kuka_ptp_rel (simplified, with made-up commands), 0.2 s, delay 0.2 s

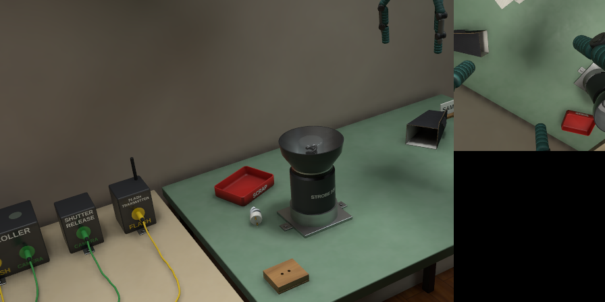R joints -10 6 4 108 -28 77 -91, 517 19 1160, 6 -9 -99, -97 24 -8, 128. Torso joints 847. Camera -377 885 1538, 82 -35 -45, -44 -89 -10

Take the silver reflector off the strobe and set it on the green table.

PTP_REL {A1 -0.95, A2 1.37, A3 -0.28, A4 1.24, A5 2.73, A6 -2.55, A7 5.96}
GRIP(86.9)
